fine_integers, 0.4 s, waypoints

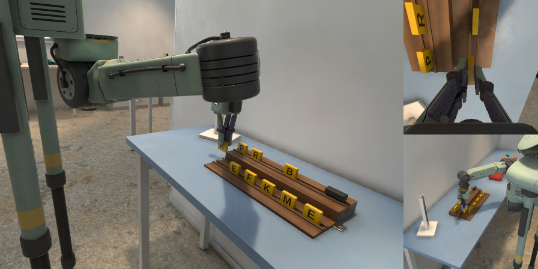R 608 35 856, 0 0 -100, -97 -26 0, 9. Base. Camera 248 -659 1127, 36 88 -32, 93 -36 6
60807,3464,85584,-24938,19082,22,924,0,0,0

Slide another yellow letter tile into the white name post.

64415,11731,96790,-26585,16764,25,0,-4,-7,1
